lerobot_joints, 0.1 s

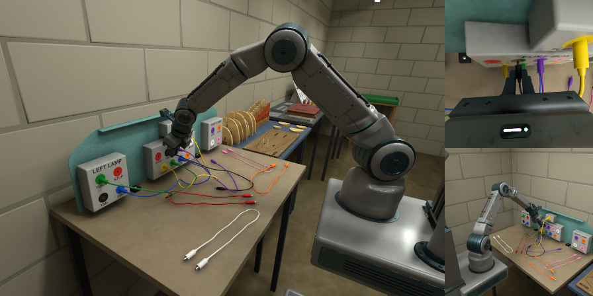R joints -24 43 -20 90 -16 24 26, 724 50 124, 48 -25 -84, -6 -97 25, 11. Torso joints 556. Base. Camera 173 723 492, 42 -83 -37, -88 -46 4
{"j1.pos": -24.4, "j2.pos": 43.2, "j3.pos": -20.3, "j4.pos": 90.1, "j5.pos": -16.4, "j6.pos": 23.7, "j7.pos": 25.7, "grip.pos": 10, "t1.pos": 556.2, "forward.pos": 0.0, "left.pos": 0.0, "turn_left.pos": 0.0}

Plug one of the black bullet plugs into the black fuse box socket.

{"j1.pos": -23.4, "j2.pos": 44.2, "j3.pos": -19.5, "j4.pos": 87.8, "j5.pos": -16.1, "j6.pos": 24.7, "j7.pos": 25.0, "grip.pos": 0, "t1.pos": 556.2, "forward.pos": -0.1, "left.pos": 0.0, "turn_left.pos": 0.0}
